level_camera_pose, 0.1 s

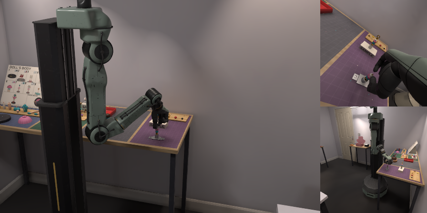R 3 765 1728, 0 100 0, 37 0 93, 8, tips 22 37 129, 24 75 131, 8 52 89, -14 49 79. Base. Camera 1637, 1 35 94, 100 -2 0
R501691682500600500537500593008t500500500i500500500m500500500r500500500 B500500500

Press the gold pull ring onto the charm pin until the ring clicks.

R502685685500600500537500593009t499500500i500500499m500500501r500500499
